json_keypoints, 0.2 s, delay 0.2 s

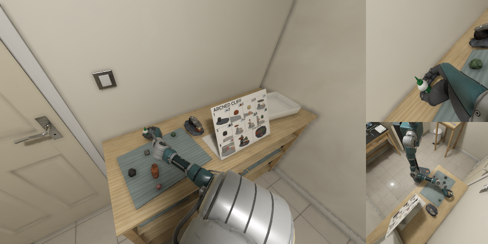R 610 -457 59, 93 9 -36, 9 -100 -2, 25, tips 15 25 124, 24 64 126, 6 65 125, -10 43 56, -22 42 51. Base. Head -57 41. Camera 98 -76 672, 41 -63 -66, -84 -54 0
{"arm": {"points": [498.1, -467.2, 102.3, 607.6, -434.4, 59.3, 611.5, -479.0, 58.5], "thumb": [14.7, 24.9, 124.3], "index": [23.7, 64.4, 125.6], "middle": [6.0, 64.8, 125.1], "ring": [-9.9, 43.2, 55.8], "little": [-21.8, 42.1, 50.8]}, "base": [0.0, 0.0, 0.000], "head": [-1.000, 0.720]}

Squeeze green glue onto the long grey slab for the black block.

{"arm": {"points": [499.1, -467.8, 100.2, 607.9, -442.3, 54.0, 610.5, -472.2, 53.4], "thumb": [16.0, 42.0, 120.2], "index": [22.8, 55.3, 123.3], "middle": [6.3, 59.0, 123.5], "ring": [-10.3, 42.6, 56.1], "little": [-21.3, 41.7, 51.1]}, "base": [0.1, -0.2, 0.000], "head": [-0.998, 0.720]}
